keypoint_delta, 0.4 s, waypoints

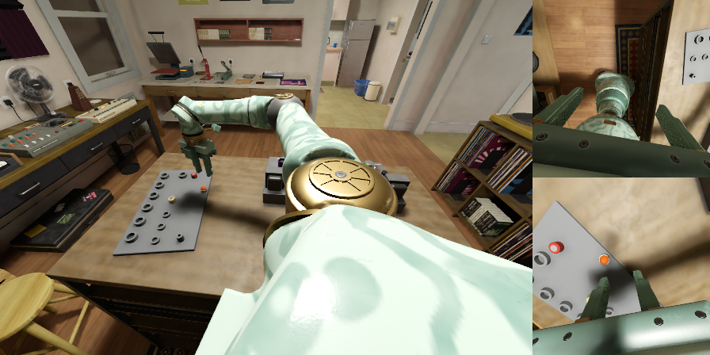R -222 415 555, 1 100 0, 90 -1 -44, 36. L -345 170 22, 0 100 0, 31 0 95, 110. Base. Head -72 39. Camera 546, 0 63 78, 100 0 0

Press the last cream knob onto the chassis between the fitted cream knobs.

R370568464497500500497501501 L500500500500500500500500500 B500500500
